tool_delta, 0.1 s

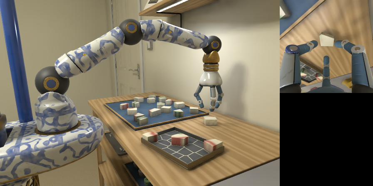R 287 229 803, 0 100 0, 79 0 -61, 51, tips 0 -34 147, 28 17 147, -29 17 147. Base. Camera 310, -1 19 98, 100 4 0

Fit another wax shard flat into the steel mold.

R500500503500500472500t500500500i500500500m500500500 B500500500
